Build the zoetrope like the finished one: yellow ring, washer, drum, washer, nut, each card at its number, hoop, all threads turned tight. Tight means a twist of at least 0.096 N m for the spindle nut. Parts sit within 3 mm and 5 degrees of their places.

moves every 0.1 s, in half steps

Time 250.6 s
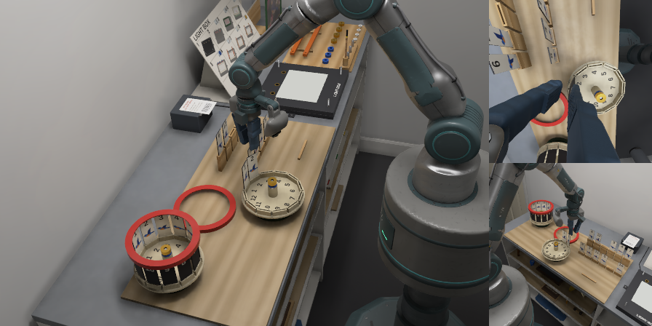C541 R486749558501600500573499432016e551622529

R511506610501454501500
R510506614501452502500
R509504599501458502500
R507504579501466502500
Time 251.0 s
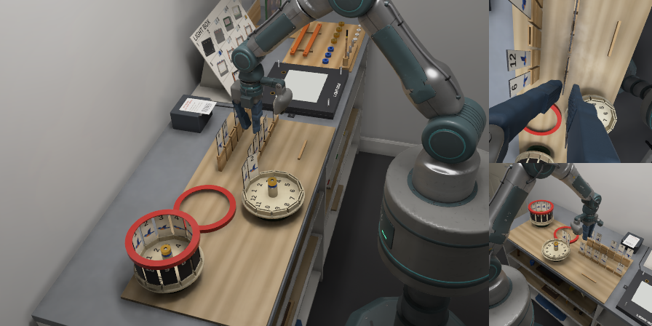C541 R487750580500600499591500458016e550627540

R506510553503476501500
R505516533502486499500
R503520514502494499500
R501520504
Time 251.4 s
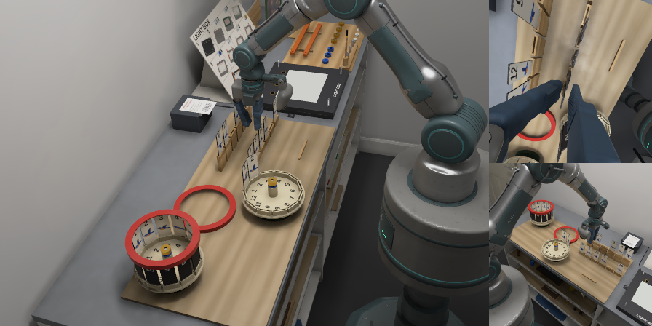C541 R487754586500600500594500466016e549630545

R501512497
hold
hold
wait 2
R502514499500498500500
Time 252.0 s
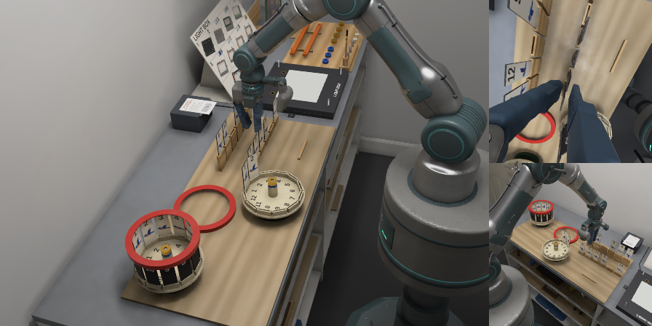C541 R487755586500600500594500466016e548631545

R502534499
R504556499
R504562499501498502500
R501554497
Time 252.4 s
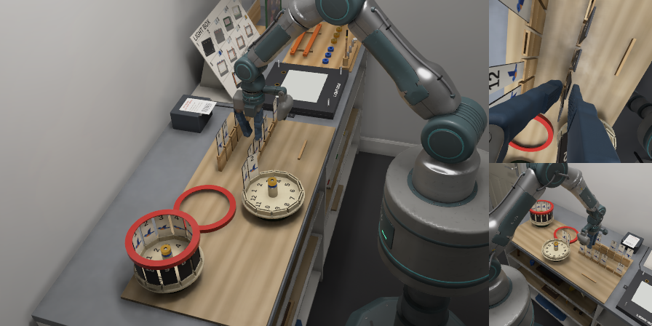C541 R487765586500600500595500467016e545635548

R497534499
R497514499
hold
hold
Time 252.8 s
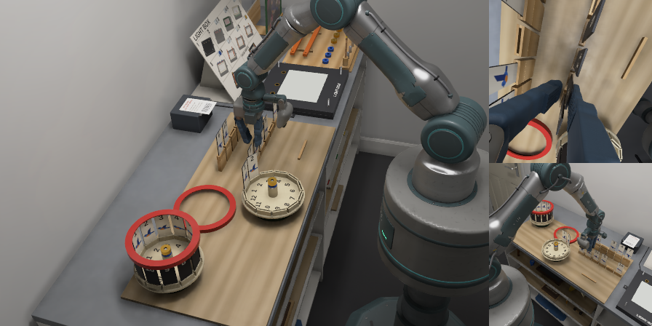C541 R487770586500600500595500468016e543638549

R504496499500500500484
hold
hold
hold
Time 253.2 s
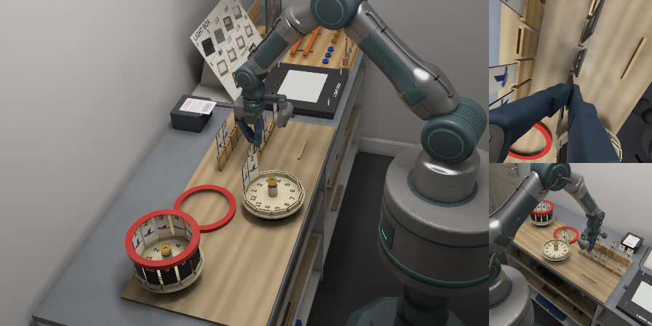C541 R487770587500600500595501468002e543638549

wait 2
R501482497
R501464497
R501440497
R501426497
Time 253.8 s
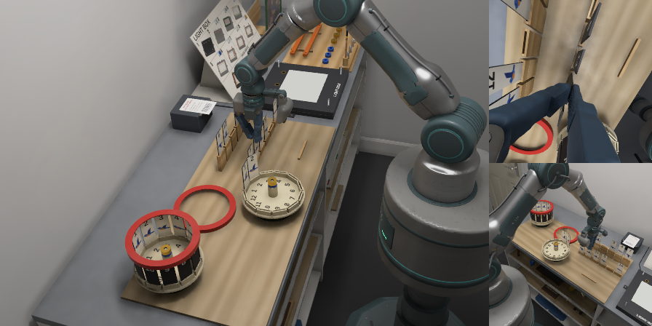C541 R487764586500600500595500468003e545635548

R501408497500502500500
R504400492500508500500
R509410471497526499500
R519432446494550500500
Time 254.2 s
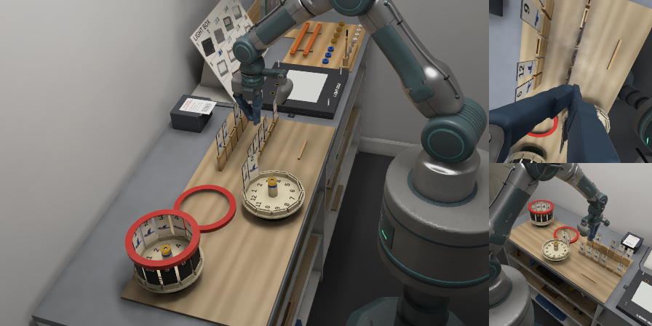C541 R488746584500600500592500461000e552626542

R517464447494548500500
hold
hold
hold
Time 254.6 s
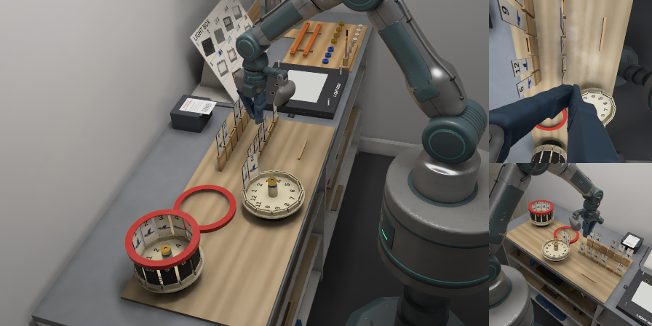C541 R490742578499600497582499443000e555623539

R502502506502492499516
R499508516503482500500
R494524531503470501500
R491538539504462500500
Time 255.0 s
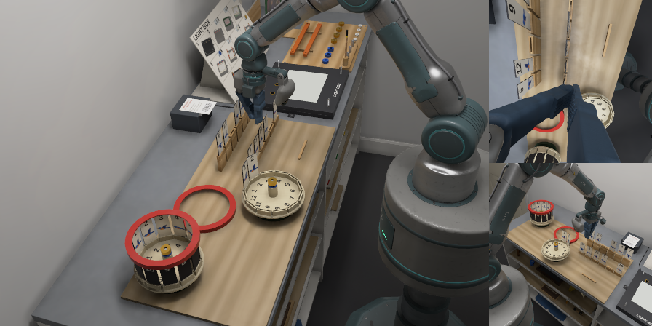C541 R489745581499600498588500452000e554625541

R495548532504468500500
R498548519503480501500
R500536506
R502522499
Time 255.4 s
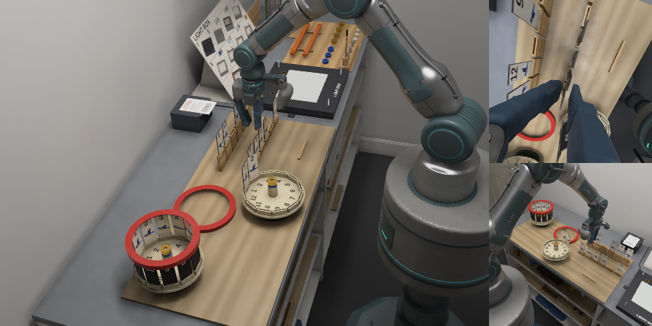C541 R488754587500600500594500467016e549630545

R501508497
hold
hold
R501498497
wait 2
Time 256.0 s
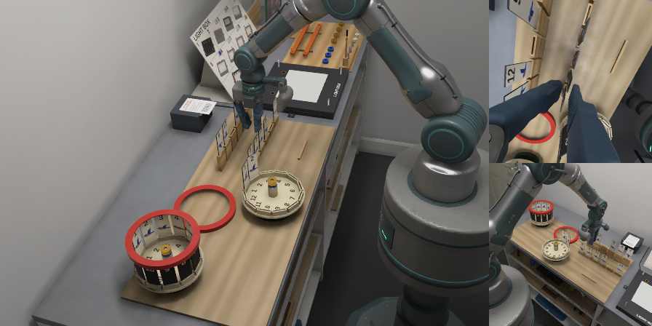C541 R487756586500600500594500466016e548631546

R503514497
R505532496
R505554496503498501500
R503560497
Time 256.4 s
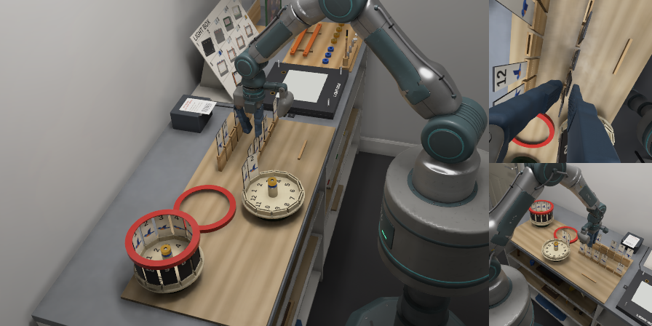C541 R488762586499600500594501467016e546633547

R503552497
R500532500501500502500
R500514500
hold
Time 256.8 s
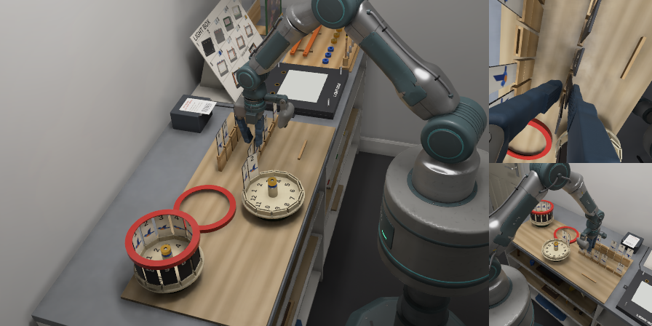C541 R488770586499600501594502467016e543637549

hold
R501496497500500500484
hold
hold
hold
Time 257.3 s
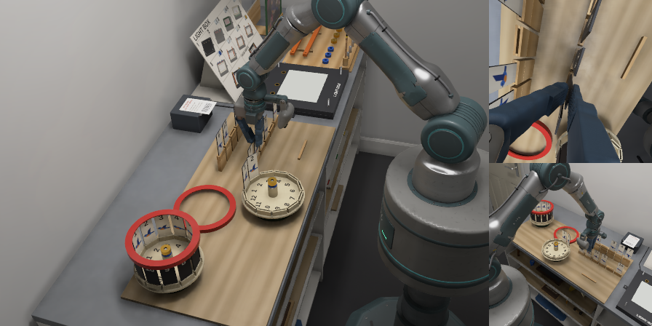C541 R487770586499600501594502467002e543638549

hold
hold
hold
hold
R503484497
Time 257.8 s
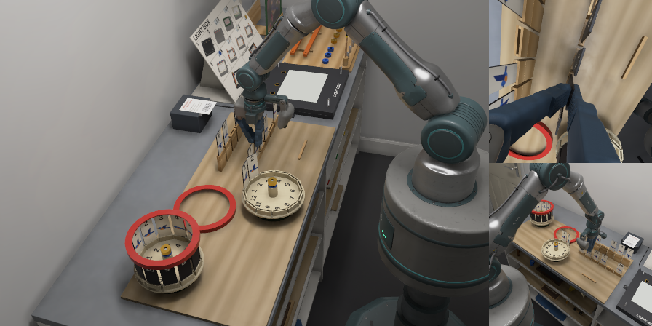C541 R487770586498600501594502467002e543637549

R501468497
R501448497
R502434499
R502416499
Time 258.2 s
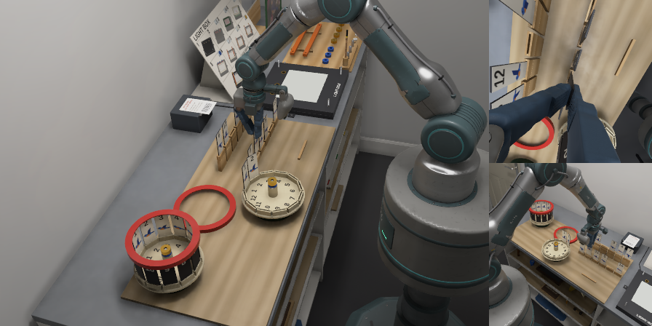C541 R487760586499600501594502467002e546633547

R502402495500502500500
R506404481498516501500
R512420462496536499500
R520444434493562498500
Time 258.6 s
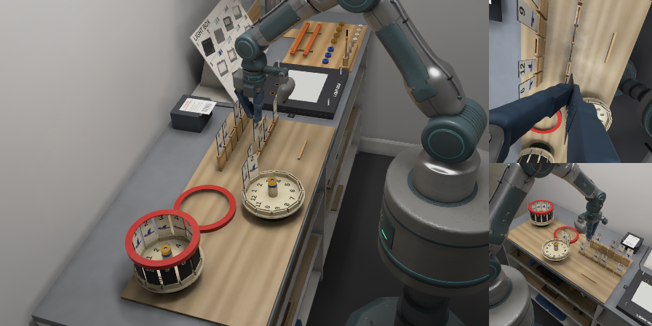C541 R489743582498600500588501452002e554624541

R526460415491582500500
R529474408489588502500
R527480412489584502500
R523488425490572502500
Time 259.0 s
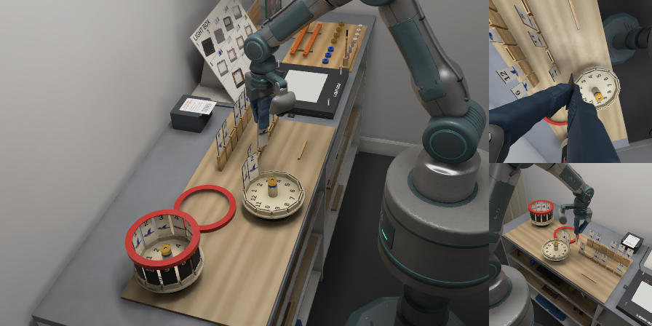C541 R494738564496600495546497411002e561617532

R518494440492558502500
R514512456494542504500
R510534470497530503500
R507554483498516501500
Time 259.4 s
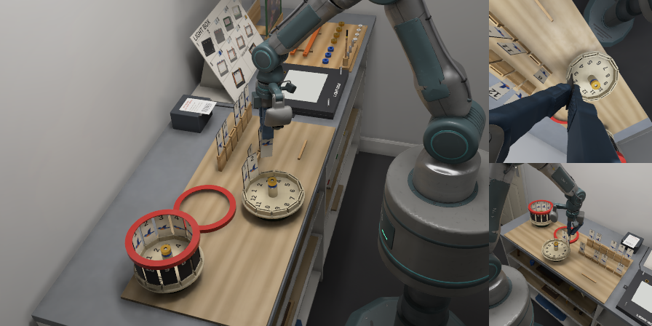C541 R496742556492599493520495402002e564614528

R504558493500506502500
R503546496
R505528497
R504510499500500500500
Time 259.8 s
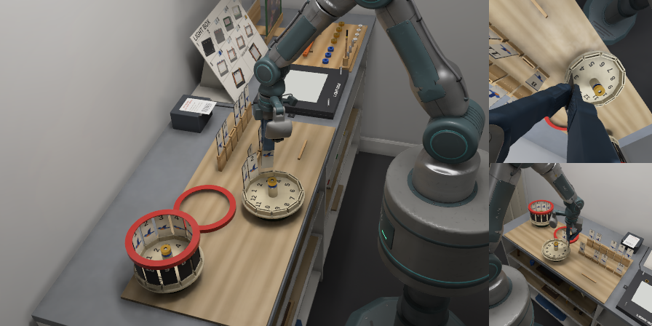C541 R496751556492599493519495402002e559617531

R502502498
hold
hold
hold
R498508500500502500500
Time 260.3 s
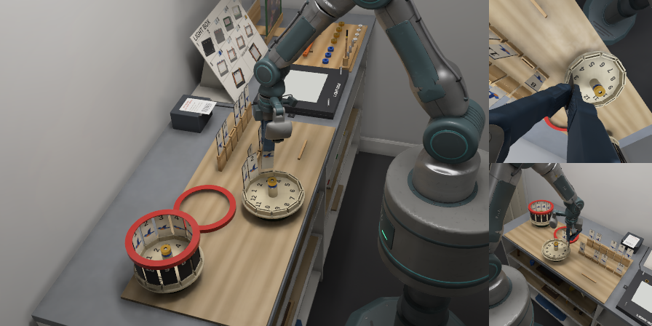C541 R496751556492599493519495402002e559618531

R496518499
R496520499500502500500
R500512498
R502504500
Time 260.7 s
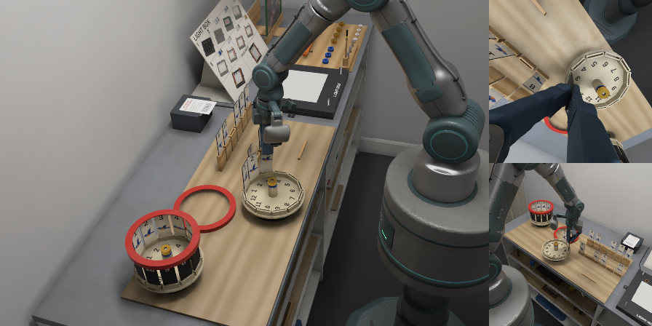C541 R495755556492599493518494402002e556620532

R504502503
R504500503500502500500
R506500499
R505502495502502500500
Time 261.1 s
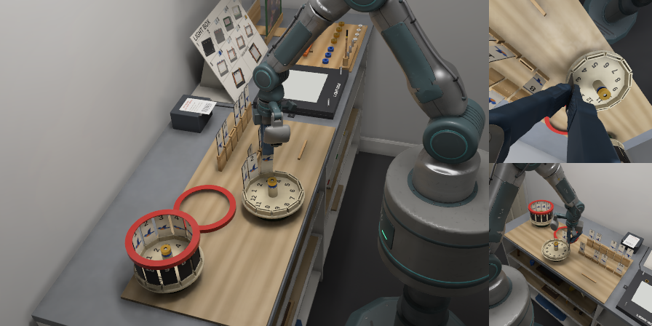C541 R496756557492599493517494402002e556620533

R503506494504502501500
hold
hold
R502498498
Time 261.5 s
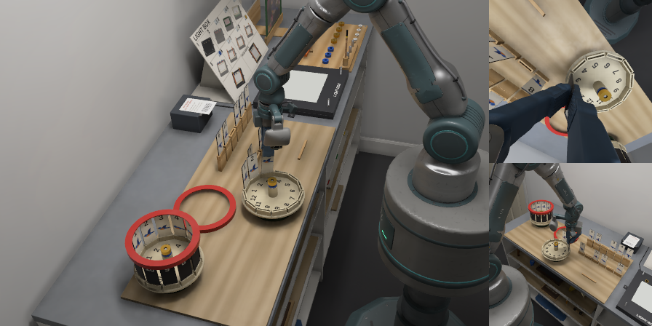C541 R496757556492600494516496401002e556620532

hold
hold
R497504495505498493500
R491510492508498485500
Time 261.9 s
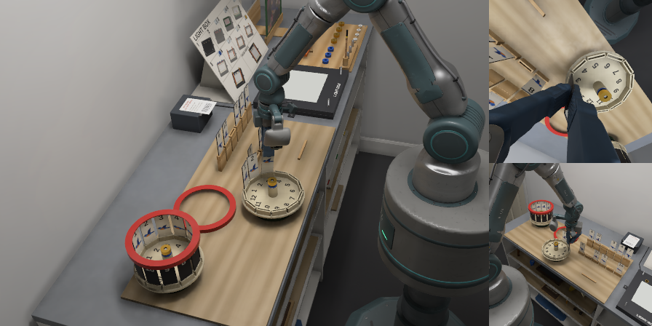C541 R496757556493600495516496401002e555621532

R489512492509496485500
R495508493506498491510
R501502496503498496500
hold
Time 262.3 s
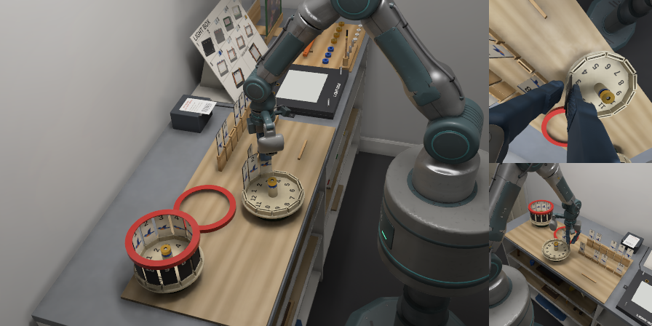C541 R494760555501600500518499402016e550623531

hold
hold
hold
R503484496
